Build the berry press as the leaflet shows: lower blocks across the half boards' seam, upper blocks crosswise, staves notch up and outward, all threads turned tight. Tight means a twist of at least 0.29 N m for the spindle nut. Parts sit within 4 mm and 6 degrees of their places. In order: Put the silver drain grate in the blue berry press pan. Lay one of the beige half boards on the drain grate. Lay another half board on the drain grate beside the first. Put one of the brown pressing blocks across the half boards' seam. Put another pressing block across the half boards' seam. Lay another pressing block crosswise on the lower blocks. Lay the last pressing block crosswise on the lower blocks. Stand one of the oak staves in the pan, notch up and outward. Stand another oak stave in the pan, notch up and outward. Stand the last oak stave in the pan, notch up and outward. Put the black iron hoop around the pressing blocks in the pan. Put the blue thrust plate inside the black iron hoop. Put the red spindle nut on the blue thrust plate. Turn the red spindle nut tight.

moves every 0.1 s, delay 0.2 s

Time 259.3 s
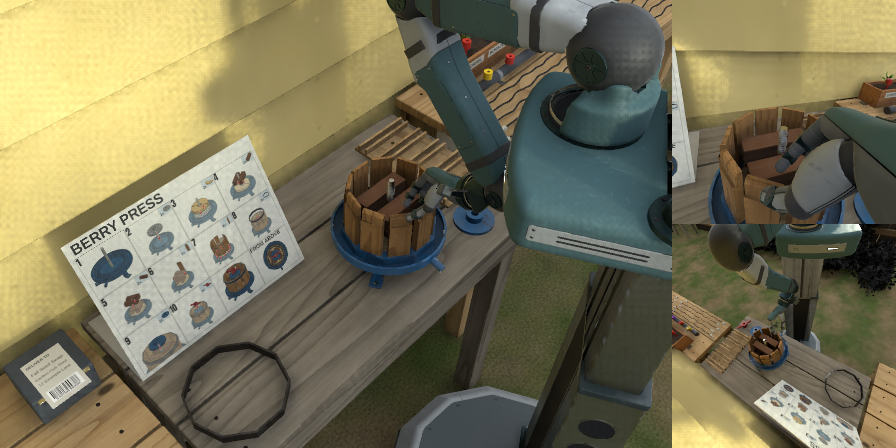C547 R533739486441581498492496600009t515529625i515565625m506543573e530634503

hold
hold
hold
R493495498501495498500
R484489494502489495500
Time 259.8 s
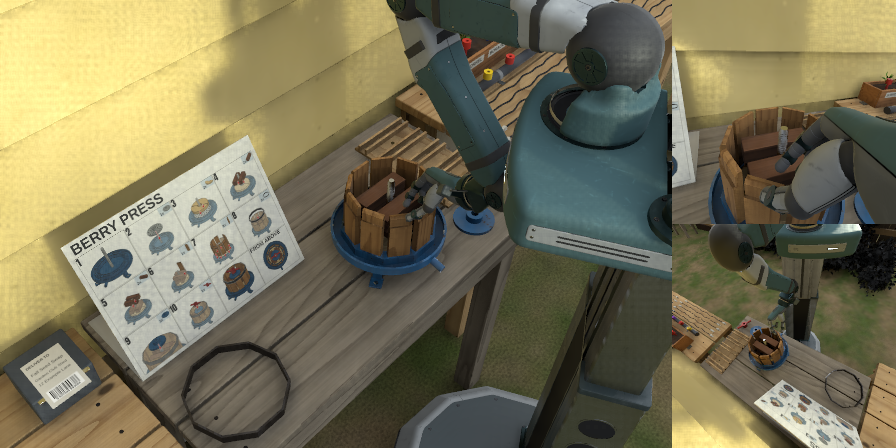C547 R533739486441581498492496600010t515529625i515565625m507544574e530634503

R470481487504480492500
R458475480506473489500
R450472474508468487500
R447470470509465486500
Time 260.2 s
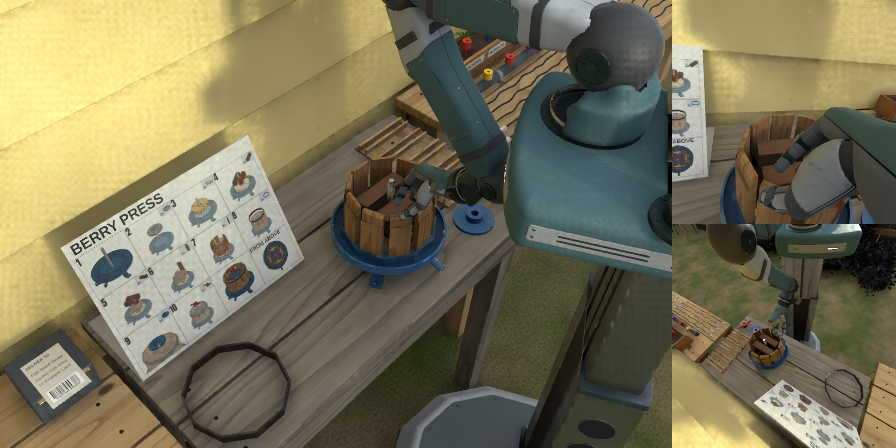C547 R525734482449586491472493596010t515529625i515565625m507544574e520619494

R445470468510465486500
R443469466511465487500
R442469465511466488500
R442469464512467489500
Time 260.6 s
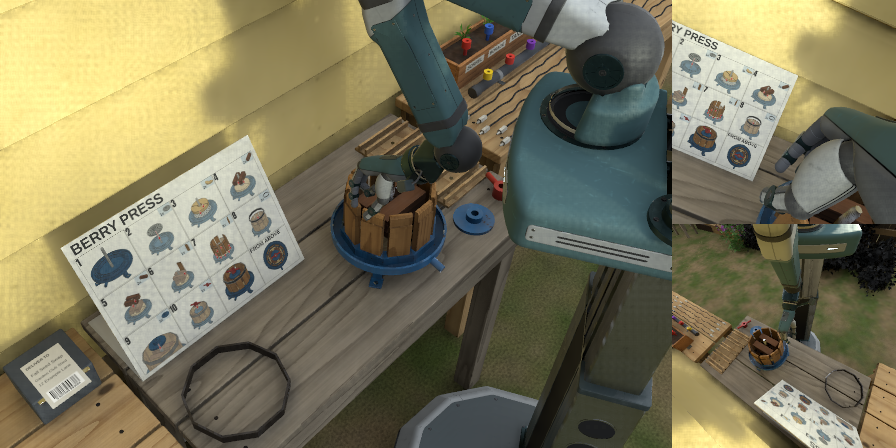C547 R504722470474595484428492569010t515529625i515565625m507544574e513589471

R446471465511469490500
R451474468510473492500
R464481476507481494500
R477488484505488497500
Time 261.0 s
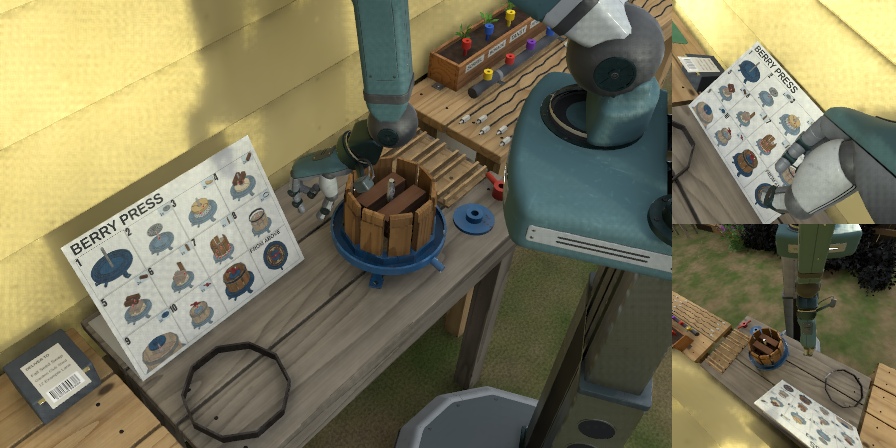C547 R480709455496600496403498524010t515529625i515565625m507544574e520570453

R489494492502494499500
hold
hold
hold
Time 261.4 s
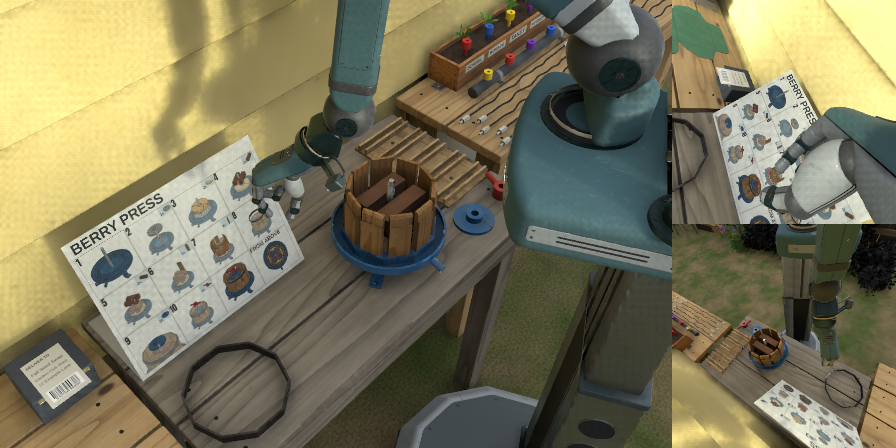C547 R474706452500600500401500513010t515529625i515565625m507544574e521567449

B501500505
R500500500 B505500518
B510500536
R499500499 B514501553
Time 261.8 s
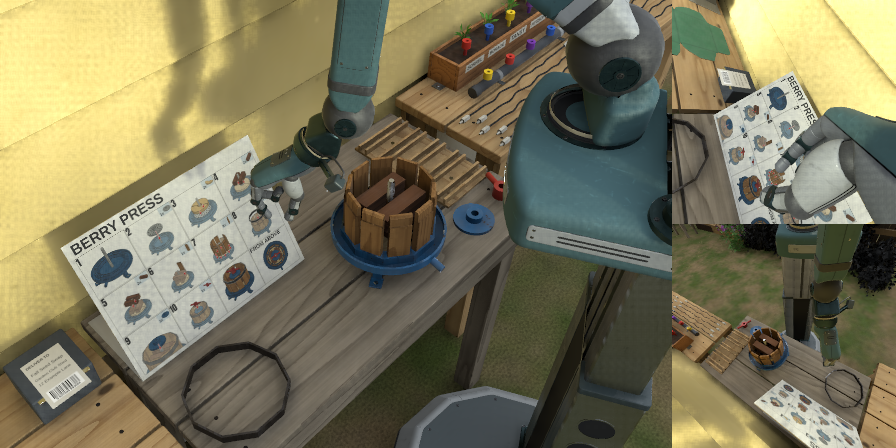C547 R473706449500600500401500512010t515529625i515565625m507544574e520567448

B516501562
R500500499 B517501562
B515501554
B511500541
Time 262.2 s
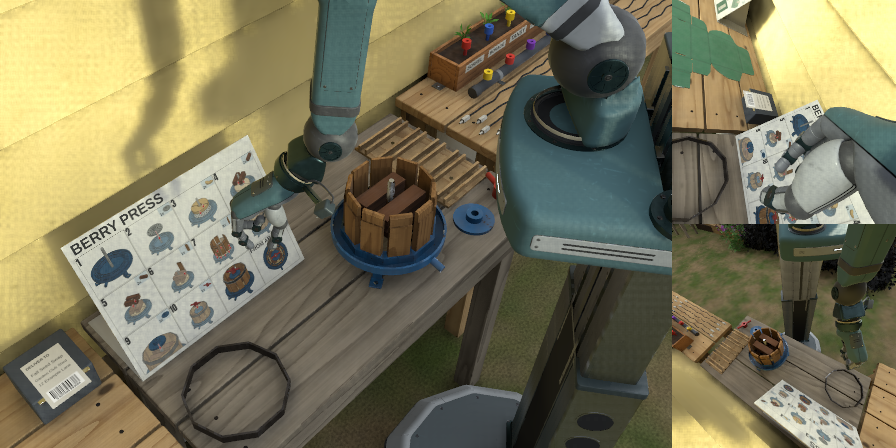C547 R466706429500600500400500495010t515529625i515565625m507544574e513567436

B506500522
R501500501
hold
R500500501
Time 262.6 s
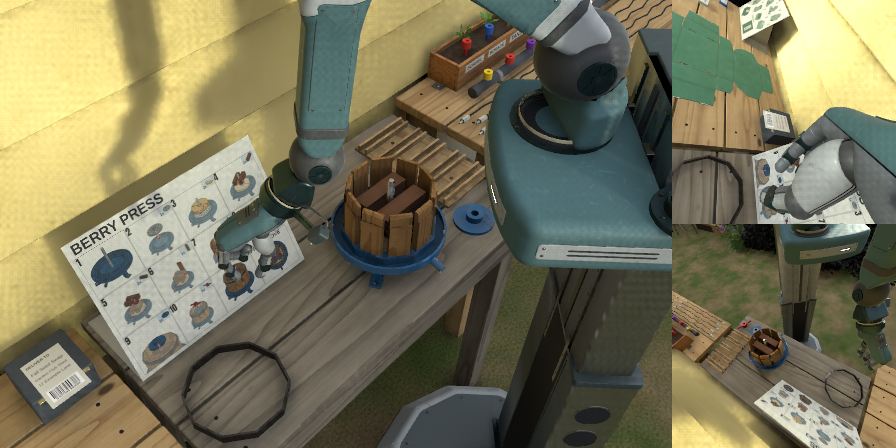C547 R464706420500600500401500487010t515529625i515565625m507544574e510567430

hold
hold
hold
hold
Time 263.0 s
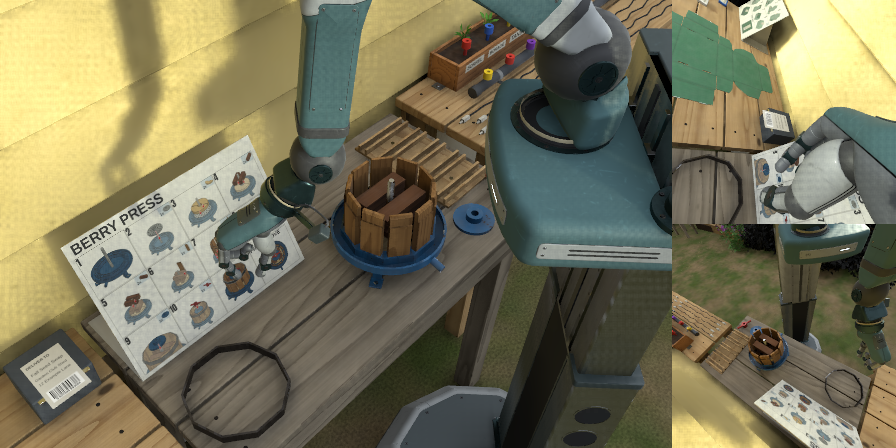C547 R464706420500600500401500488010t515529625i515565625m507544574e510567430

hold
Rt500495501i500507502m499500505
Rt499482502i501520502m499504522
Rt500468501i501532500m498526543
Rt500466498i505532497m497549542
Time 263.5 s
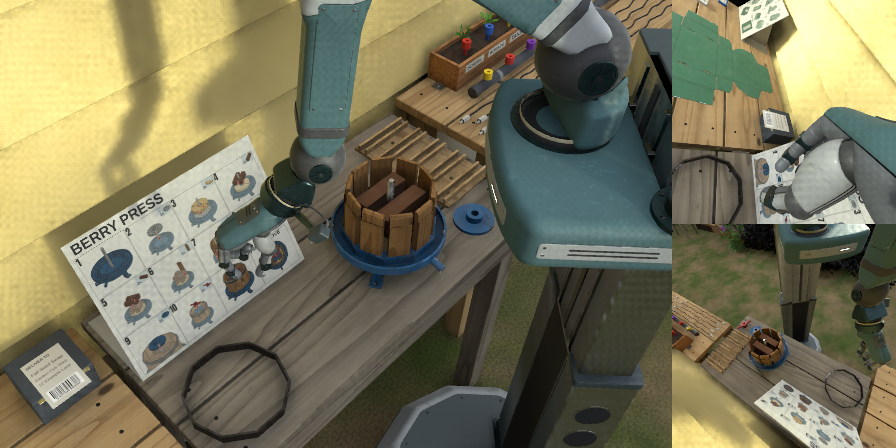C547 R464706420500600500401500488020t515523626i516573627m506543583e510567430

Rt501476496i505520497m499557525
Ri504509498m501532507
Rm501517500
hold
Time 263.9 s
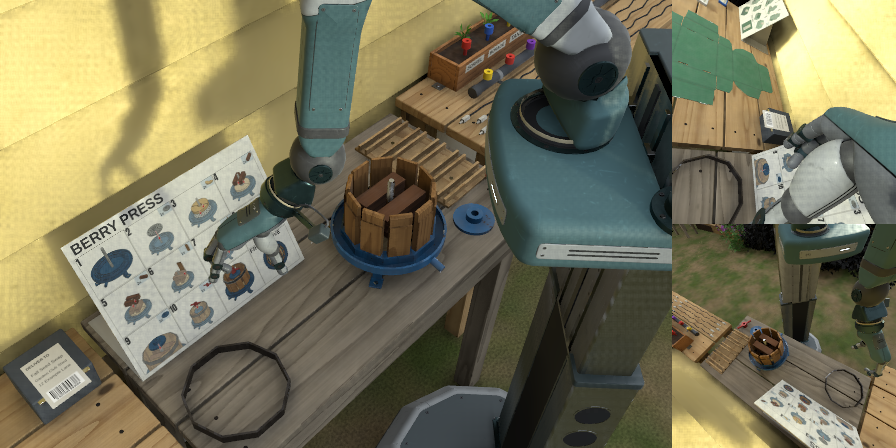C547 R464706420500600500401500488096t515489623i521605625m504600626e510567430

Rt500506501i500494501m500493500
R499502500t500511502i500488501m500489500
R498505499500499500500t500515501i500490500m500489500
R496509498501498500500t500512500i500493499m500489500
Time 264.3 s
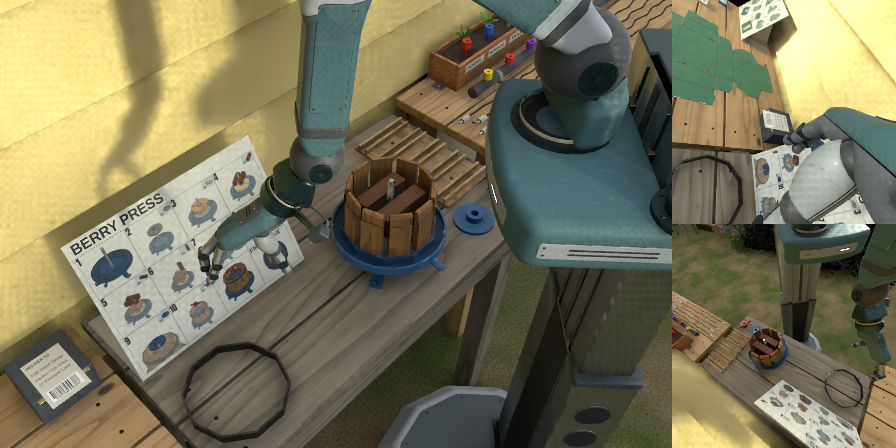C547 R464706420500600500401500488093t515492624i521600626m504599626e510567430

R494513497501498500500t500510500i500493499m500488500
R491518495501497501500t499511500i500490500m500488500
R489522494502497501500t500511500i500489500m500488500
R487526494502496501500t500509500i500489500m500488500
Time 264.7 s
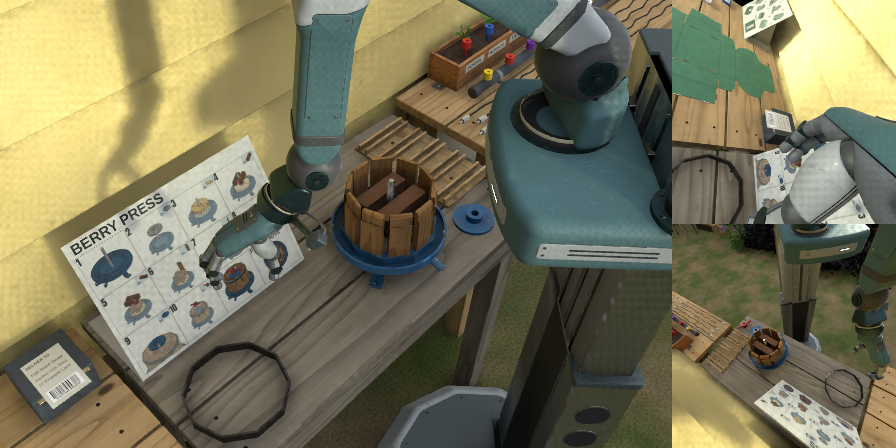C547 R462711419499600501401500484060t515509625i521586626m504583626e506572429

R487528493502496500500t500509500i500489500m500487500
R487529493502496501500t500509500i500487500m500492500
R487529493502496501500t500510500i500492500m500494500
R487529493502495501500t500504500i500493500
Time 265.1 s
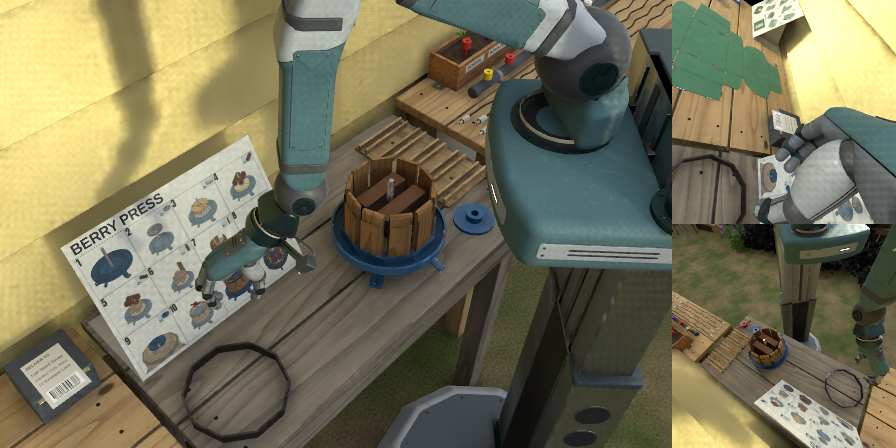C547 R457721417499600504402500480037t515519625i521573626m504569626e500583426

R486529492502495501500t500505500
R486529492502496501500t500503499i500497499m500498499
R487529493502496501500t501509498i500494499m500497499
R487528493502496501500t500502500i501500500m499500500
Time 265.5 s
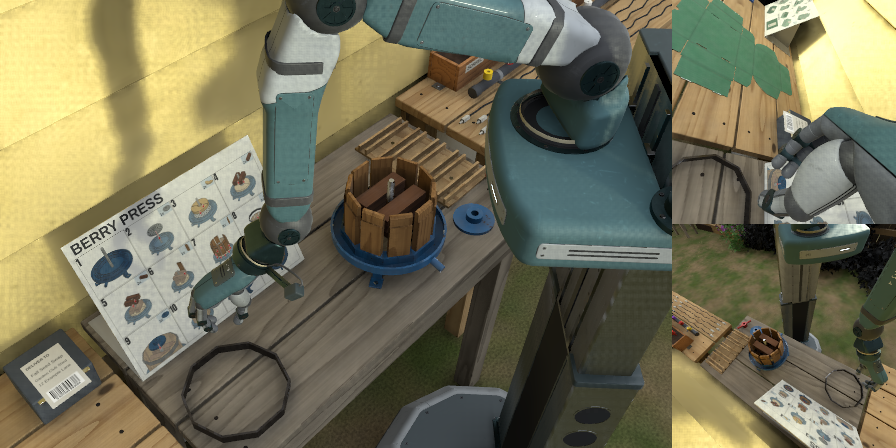C547 R450735413497600507404499472022t515527625i521564625m504565626e495596424

R487529493502496501500i500502500m500501500
R486529493502496501500
R487529493502496501500i500501500
R487528492502495501500
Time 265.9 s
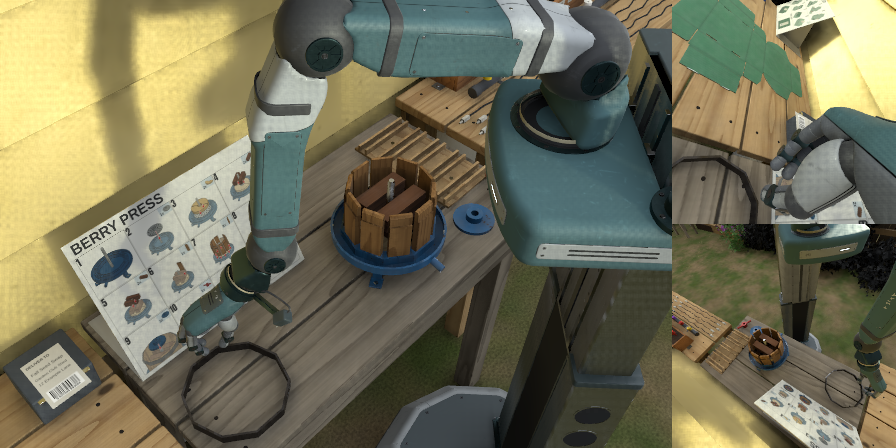C547 R445746411496599510405500468019t515530624i521564625m504564625e493609422

R487529492502495501500
R486529493502496501500
R486528494502496501500
R488527494502496501500
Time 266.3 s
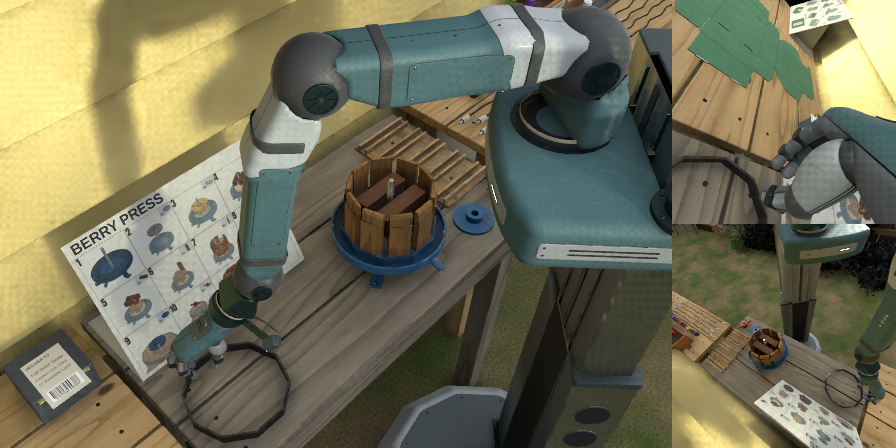C547 R439760408494599513408500461020t515529625i521564625m504564625e492623421

R489524494502497501500
R490521494501497501500
R492518495501497501500
R493515496501498501500
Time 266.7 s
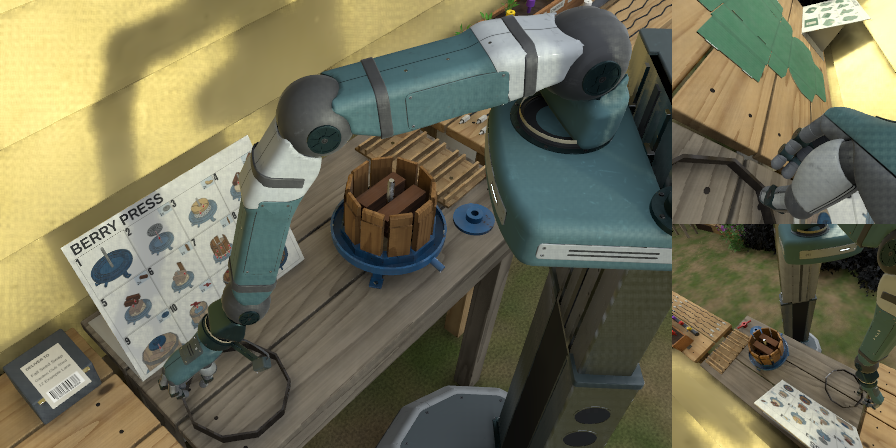C547 R434769406493599516410500457020t515529625i521564625m504564625e493635420

R495512496501498501500
R496508497
R497506498
hold
